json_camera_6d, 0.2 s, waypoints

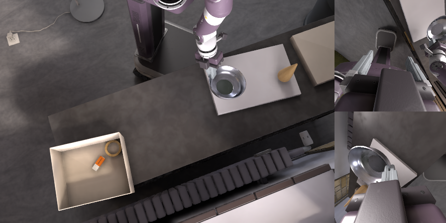R 179 -150 1202, 23 56 80, -81 -35 48, 3. L 267 -467 1016, 0 23 97, -41 89 -21, 94. Camera 1250, 0 -23 -97
{"right": {"position": [0.179, -0.150, 1.202], "rotation": [-0.545, 0.754, -0.367, -0.806, -0.351, 0.477], "gripper": 0.003}, "left": {"position": [0.267, -0.467, 1.016], "rotation": [0.911, 0.402, -0.095, -0.413, 0.886, -0.211], "gripper": 0.094}}

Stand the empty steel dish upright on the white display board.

{"right": {"position": [0.218, -0.169, 1.228], "rotation": [-0.599, 0.761, -0.249, -0.754, -0.432, 0.494], "gripper": 0.000}, "left": {"position": [0.267, -0.467, 1.016], "rotation": [0.911, 0.402, -0.094, -0.413, 0.885, -0.212], "gripper": 0.094}}
